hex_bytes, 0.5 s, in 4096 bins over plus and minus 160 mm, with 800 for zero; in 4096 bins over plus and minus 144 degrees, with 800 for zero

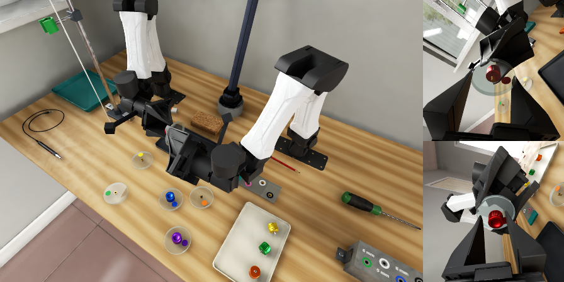R -118 441 402, 84 0 -54, -22 91 -34, 40. L -96 445 392, -85 2 52, 24 90 36, 69. Camera 634, 0 77 64, 100 1 0

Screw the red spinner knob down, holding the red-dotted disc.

819822802806800A1ABB58117D37FE8117FEA25373
